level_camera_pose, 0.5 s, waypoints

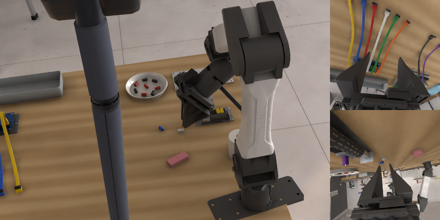R -18 891 996, -74 67 -8, 9 -2 -100, 24. L -550 812 903, -4 100 -1, -96 -4 -27, 75. Camera 925, -5 65 76, 100 8 0
R495723499426567492509498400024 L362703476496600499404496473075

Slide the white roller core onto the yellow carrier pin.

R495724499425565493509500400020
